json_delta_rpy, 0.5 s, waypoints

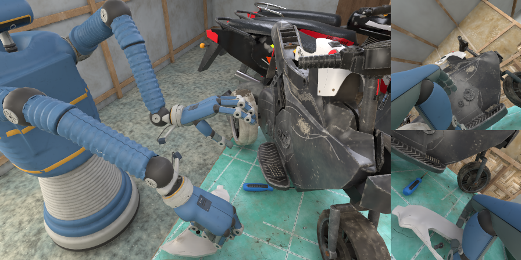R 988 -120 42, -2 0 -100, 98 17 -2, 22, tips 29 41 176, 31 106 178, 11 72 101, -19 69 90. L 948 182 233, 81 23 -54, -51 -19 -84, 115, tips 26 -4 198, 37 -145 200, 7 -145 200, -22 -146 194. Camera 1188 -488 783, -43 67 -60, 87 48 -8

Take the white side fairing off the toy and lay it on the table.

{"right": {"position": {"x": 2.9, "y": -1.5, "z": -39.7}, "rotation": {"roll": 0.3, "pitch": -1.1, "yaw": -0.1}, "grip": 0.05, "thumb": {"thumb_x": 2.1, "thumb_y": 17.2, "thumb_z": -5.5}, "index": {"index_x": 2.6, "index_y": -17.4, "index_z": -6.4}, "middle": {"middle_x": 0.0, "middle_y": -0.5, "middle_z": 0.3}, "ring": {"ring_x": 0.5, "ring_y": -0.4, "ring_z": 0.0}}, "left": {"position": {"x": -49.2, "y": 45.9, "z": 89.8}, "rotation": {"roll": -3.9, "pitch": 11.9, "yaw": 4.2}, "thumb": {"thumb_x": 0.1, "thumb_y": -0.3, "thumb_z": 0.0}, "index": {"index_x": -0.1, "index_y": -0.2, "index_z": 0.0}, "middle": {"middle_x": 0.0, "middle_y": -0.2, "middle_z": 0.0}, "ring": {"ring_x": 0.0, "ring_y": -0.2, "ring_z": 0.0}}}
